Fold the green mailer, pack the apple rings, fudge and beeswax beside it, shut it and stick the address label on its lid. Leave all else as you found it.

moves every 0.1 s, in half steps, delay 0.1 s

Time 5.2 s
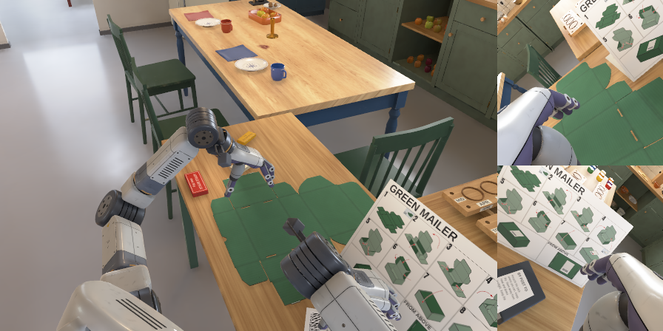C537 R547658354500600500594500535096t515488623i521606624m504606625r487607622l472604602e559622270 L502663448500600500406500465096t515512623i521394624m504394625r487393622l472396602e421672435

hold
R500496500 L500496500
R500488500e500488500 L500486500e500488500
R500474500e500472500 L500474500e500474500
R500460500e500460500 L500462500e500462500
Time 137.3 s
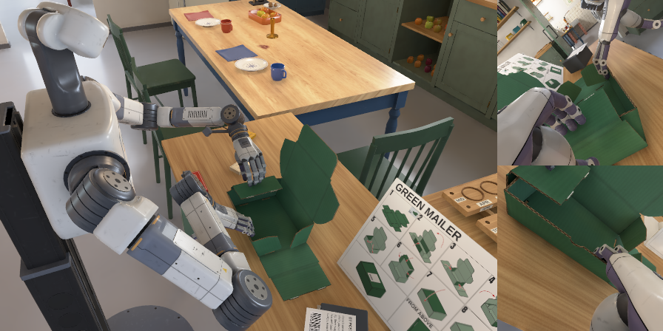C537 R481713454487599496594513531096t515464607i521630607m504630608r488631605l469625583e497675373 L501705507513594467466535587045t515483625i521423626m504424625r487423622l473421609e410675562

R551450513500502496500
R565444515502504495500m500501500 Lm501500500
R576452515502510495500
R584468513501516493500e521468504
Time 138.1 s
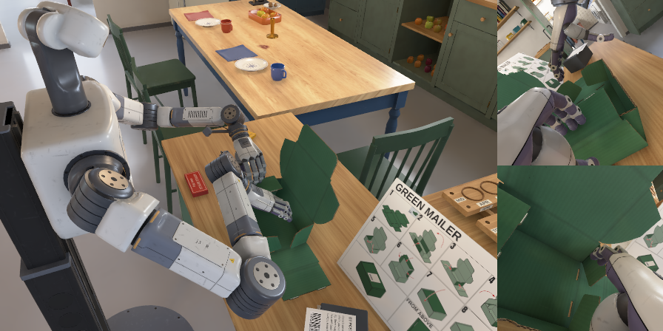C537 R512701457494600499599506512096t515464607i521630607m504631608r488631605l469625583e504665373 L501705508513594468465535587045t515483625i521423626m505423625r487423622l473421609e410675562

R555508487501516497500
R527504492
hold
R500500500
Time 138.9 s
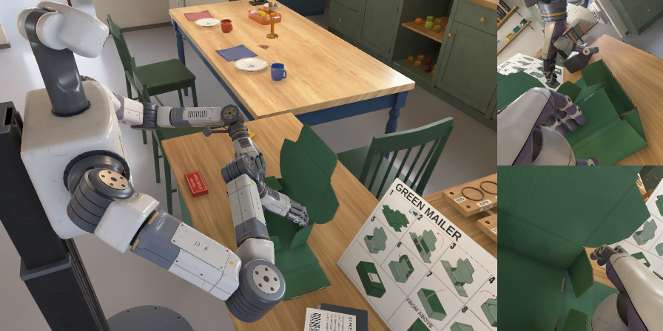C537 R519703455495600500600505506096t515464607i521630607m504631608r488631605l469625583e504665371 L501705507513594467466535587045t515483625i521423626m504423626r487423622l473421609e410675562

R509534500
R504528498e498502495
R499520498
R495514498 Lm500499500
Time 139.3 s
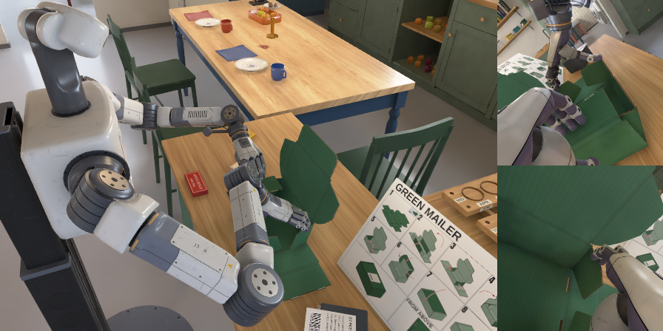C537 R520708455496600500600504509096t515464607i521630607m503632607r488631605l469625583e503665370 L501705507513594467466535587045t515483625i521423626m504423626r487423622l473421609e410675562

R489514496m501498501
R487514495m501496502
R484514494m501494504
R482516493499500503500m501492505 Lm500501500
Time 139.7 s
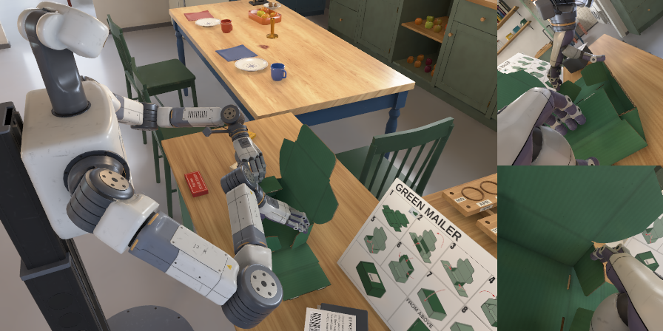C537 R518709454497600500600503509096t515464607i521630607m504636604r488631605l469625583e502666369 L501705508513594468465535587045t515483625i521423626m504422625r487423622l473421609e410675562

R482520495499500503500m501491506
R487520495m500490506
R492518497m500489507
R495516498m501488507
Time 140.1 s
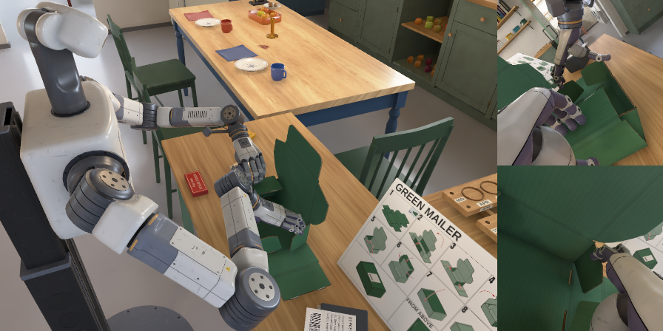C537 R516710454500600500600500508096t515464607i521630607m504635604r488631605l469625583e501668368 L501705507513594468465535587045t515483625i521423626m504423625r487423622l473421609e410675562

Rm501488508
Rm501487508
R499514498m501488508
hold
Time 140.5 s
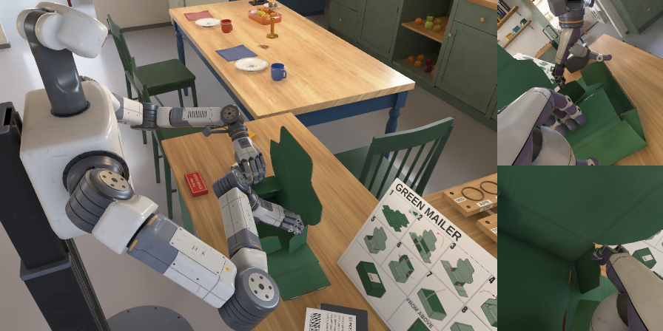C537 R516710454501600500600499508096t515464607i521630607m503629608r488631605l469625583e501668368 L501705507513594468465535587045t515483625i521423626m504423625r487423622l473421609e410675562

Rt500500499 L507504495496502500500
Rm502492506 L511504491490506498500
Rm502493506 L511504486487504495500m500500501
L511506486487502495500
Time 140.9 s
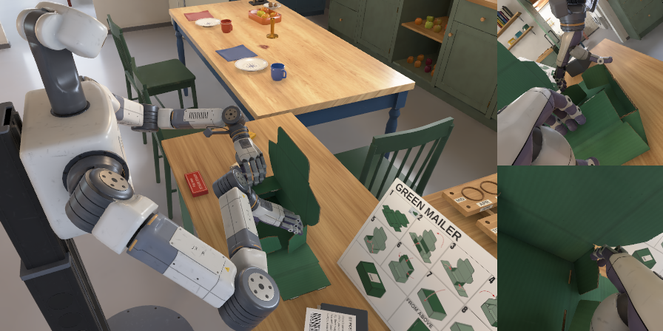C537 R516710454501600500600499508096t515464606i521630607m503628609r488631605l469625583e501668368 L502705506514591462468540586045t515483625i521423626m504424625r487423622l473421609e411677560

L509508485484500494500
Rm502494505 L509508485484500494500
hold
Rm502495504 L505504496496500500500m500499501
